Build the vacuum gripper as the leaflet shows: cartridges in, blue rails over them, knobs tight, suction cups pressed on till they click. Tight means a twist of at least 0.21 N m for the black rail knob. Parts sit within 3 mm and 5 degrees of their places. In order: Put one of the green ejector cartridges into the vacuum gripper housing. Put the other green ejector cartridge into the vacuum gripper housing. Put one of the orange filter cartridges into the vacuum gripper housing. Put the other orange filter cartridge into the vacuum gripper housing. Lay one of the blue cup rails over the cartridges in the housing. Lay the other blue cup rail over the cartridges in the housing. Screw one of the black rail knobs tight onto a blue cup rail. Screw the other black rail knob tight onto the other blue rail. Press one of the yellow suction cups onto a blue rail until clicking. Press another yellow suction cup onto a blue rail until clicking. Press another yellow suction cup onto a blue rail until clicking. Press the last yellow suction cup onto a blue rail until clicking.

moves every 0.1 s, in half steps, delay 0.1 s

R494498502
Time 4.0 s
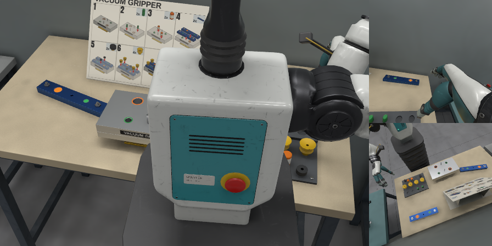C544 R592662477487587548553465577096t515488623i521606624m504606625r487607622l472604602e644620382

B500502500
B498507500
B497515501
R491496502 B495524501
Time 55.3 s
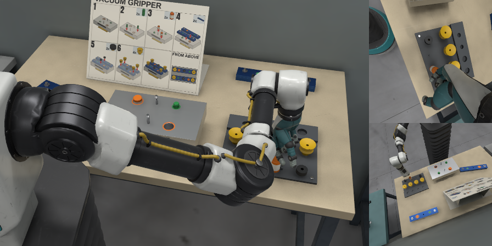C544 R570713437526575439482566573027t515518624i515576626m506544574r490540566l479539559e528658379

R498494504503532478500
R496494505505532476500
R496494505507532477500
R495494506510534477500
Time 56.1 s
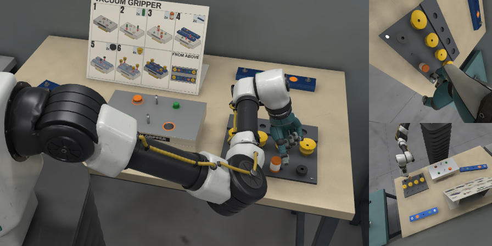C544 R569712440520576438537553576027t515518624i515576626m506544574r490540566l479539559e525663377

R494494512519530478500
R493496513519530478500
R493496513520528480500
R493496513523528480500
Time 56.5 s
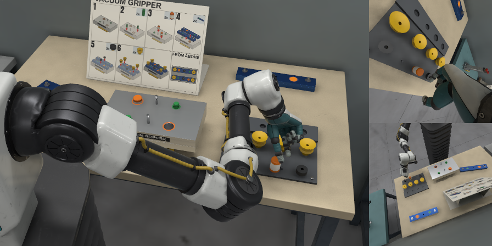C544 R568712443519580443556539573027t515518624i515576626m506544574r490540566l479539559e522666376

R494496515525526481500
R492498516525526481500
R489500516527524482500
R489504516528524484500
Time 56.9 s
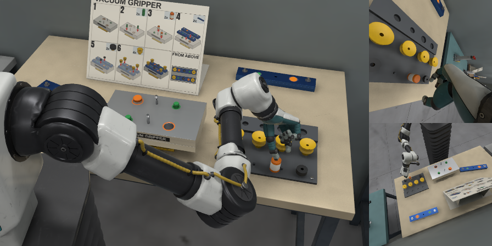C544 R567712446521586454572518567027t515518624i515576626m506544574r490540566l479539559e520670374

R491510515526522485500
R493522513523518487500
R493530510517514489500
R495524506
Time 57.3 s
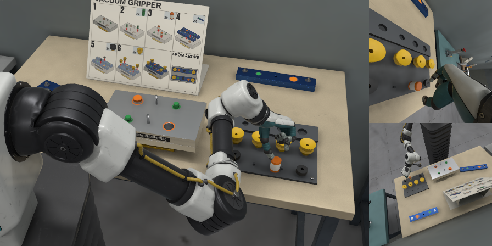C544 R566716450523591465581502558027t515518624i515576626m506544574r490540566l479539559e515675374

R497512502
R497502500
hold
R499498498
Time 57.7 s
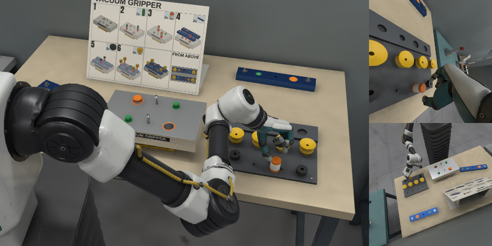C544 R566718450524591466582500557027t515518624i515576626m506544574r490540566l479539559e513677374

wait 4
R498498501
R501498502
hold
hold
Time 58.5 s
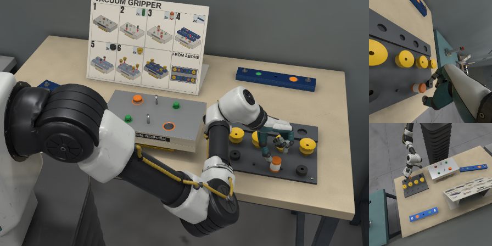C544 R566719450524591466582500557027t515518624i515576626m506544574r490540566l479539559e513676374

R497496500
hold
R497500500
R497510500503500500500
R497518500t500505500i500494500
R497524500
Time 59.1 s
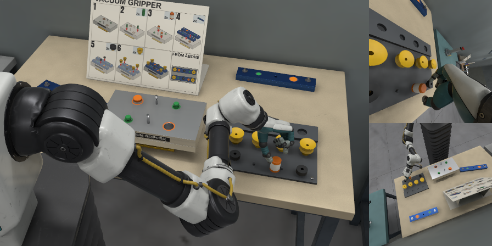C544 R566720450523591467582500558026t515518624i515576626m506544574r490540566l479539559e513677374

R497522500t500505500i500494500
R497514500t500504500i500494500
R497504500t500504500i500494500
Rt500504500i500494500
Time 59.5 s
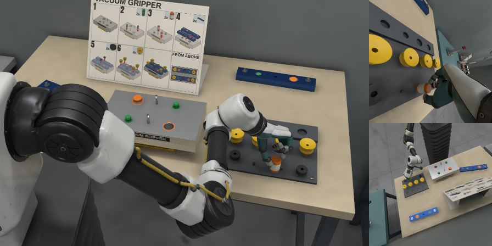C544 R566724450523591467582500557016t515524624i515568626m506544574r490540566l479539559e511679374

Rt500504500i500494500
Rt500502500i500496499
Rt500508498i501491497m500500498r500500498l500501499
Rt501513496i502486495m500500497r500500497l501500497
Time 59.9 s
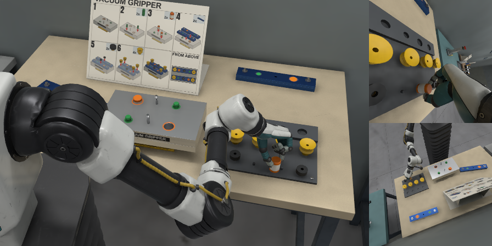C544 R566724450523591467582500557013t515526625i515564626m506544574r490540565l479539559e511679374

Rt501515496m500500497l501500497
Rt501516496i502486496m500500497r500500497l501500497
Rm500500497r500500497
Rm500500497l500500498
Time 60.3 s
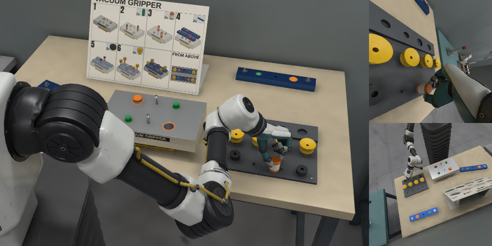C544 R566724450523591467582500557012t515527624i515564625m506544570r491540561l480539555e511679374

R498496501t502515496m500500497r499500497l500500498
R498494501
R498482501m500500497r500501497l500501498
R494466499
R474452505499488498500m500500497
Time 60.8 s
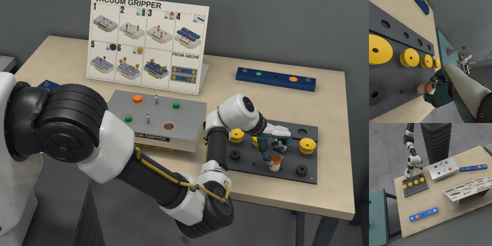C544 R566723450523591467582500558012t515527624i515564625m506544566r490540558l479540553e512678374

R451448512500474500500m500501498r499501499l500501499
R431452518500464500500
R423456521500460500500
R419462522500458500500m500500499r500502499l500501499
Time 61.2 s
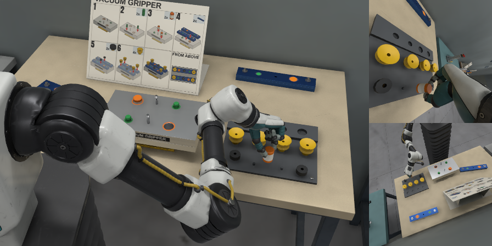C544 R555713453530591473568499573013t515527624i515564625m506545563r490541557l478541552e514676369

R420466524500458500500
R420468521498458501500
R421470523498456501500
R420472521498456501500
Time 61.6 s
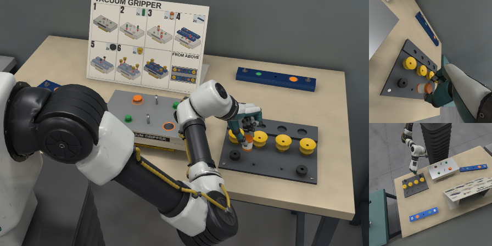C544 R542708457536591481548500588013t515527624i515564625m506545562r490543556l478542551e511678366

R420474521500458500500
R420474521501458502500
R421474523501458502500
R423476521500458500500
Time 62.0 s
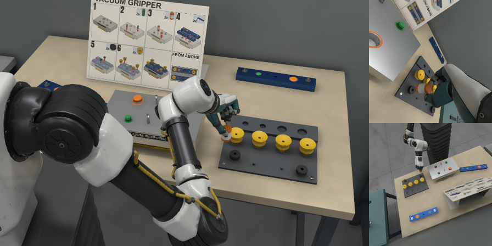C544 R525702462541591493517500599013t515527624i515564625m506545562r490543556l478542551e506683366

R421478523500458500500
R421480523500458500500
R421482523498458501500
R423484521498458501500
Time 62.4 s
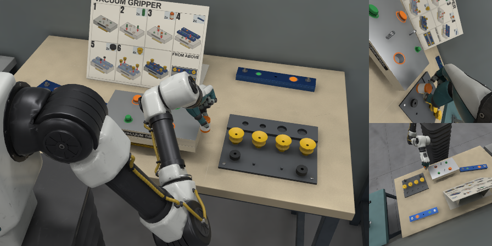C544 R512699467541591504492500600013t515527624i515564625m506545562r490543556l478542551e496689370

R423486521501458502500
R423492521501458502500
R425498520500458500500
R436510519500464500500
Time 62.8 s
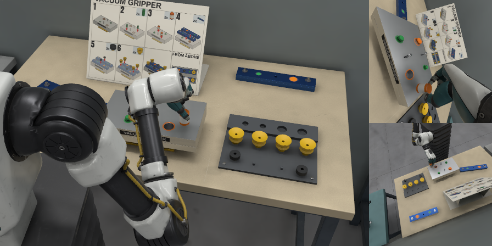C544 R497697471538591515464500593013t515527624i515564625m506545562r490543556l478542551e485693376

R453520514500474500500
R473520508498486501500
R488512501
hold
